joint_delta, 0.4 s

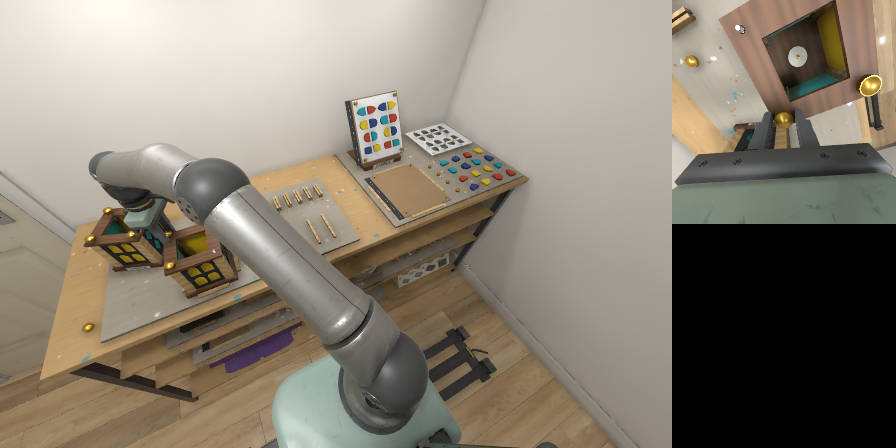R joints -28 51 8 60 -7 70 145, 607 354 169, 0 0 -100, -94 33 0, 30. Torso joints 579. Base. Camera 2 116 727, 58 -29 -76, -44 -90 0

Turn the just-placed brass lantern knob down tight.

R542507586499429507116500 B500500500
